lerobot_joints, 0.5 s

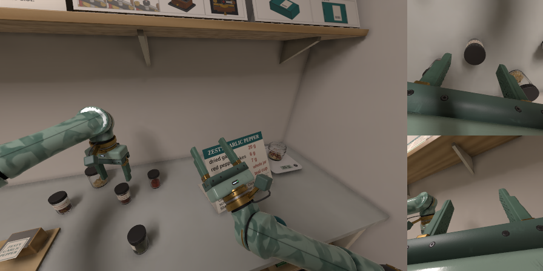R joints 40 34 -56 130 102 50 78, 491 -63 296, 77 37 52, 43 -90 0, 78. L joints 95 35 -80 73 125 -120 -113, 591 250 134, 0 1 -100, 18 98 1, 78. Torso joints 305. Base. Camera 170 -10 508, 87 -10 -48, -12 -99 0
{"right_j1.pos": 39.8, "right_j2.pos": 34.0, "right_j3.pos": -56.3, "right_j4.pos": 129.6, "right_j5.pos": 101.9, "right_j6.pos": 49.9, "right_j7.pos": 78.2, "right_grip.pos": 71, "left_j1.pos": 94.9, "left_j2.pos": 35.0, "left_j3.pos": -79.9, "left_j4.pos": 72.7, "left_j5.pos": 125.2, "left_j6.pos": -120.0, "left_j7.pos": -112.5, "left_grip.pos": 71, "t1.pos": 304.6, "forward.pos": 0.0, "left.pos": 0.0, "turn_left.pos": 0.0}

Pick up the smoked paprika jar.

{"right_j1.pos": 39.8, "right_j2.pos": 34.0, "right_j3.pos": -56.3, "right_j4.pos": 129.7, "right_j5.pos": 101.9, "right_j6.pos": 49.9, "right_j7.pos": 78.2, "right_grip.pos": 71, "left_j1.pos": 92.6, "left_j2.pos": 33.5, "left_j3.pos": -79.8, "left_j4.pos": 70.1, "left_j5.pos": 121.7, "left_j6.pos": -116.9, "left_j7.pos": -115.4, "left_grip.pos": 71, "t1.pos": 304.4, "forward.pos": 0.0, "left.pos": 0.0, "turn_left.pos": 0.0}
